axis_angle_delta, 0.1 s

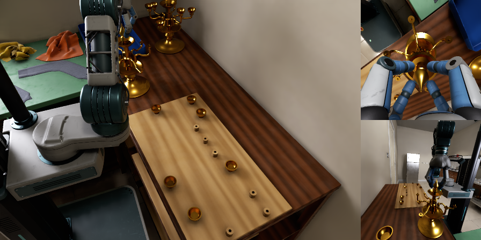R 360 403 294, 0 0 -100, 96 29 0, 42, tips 0 -30 157, 30 0 157, 0 30 157, -30 0 157. Base. Camera 223 -657 853, 24 65 -72, 94 -35 -1

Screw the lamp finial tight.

position: 0.2 -0.1 -0.2; rotation: -0.01 0.01 1.00 27.0; gripper: 4.2; thumb: 0.0 0.0 -0.1; index: 0.0 0.0 0.0; middle: 0.0 0.0 0.0; ring: 0.0 0.0 -0.1
base: 0.0 0.0 0.0
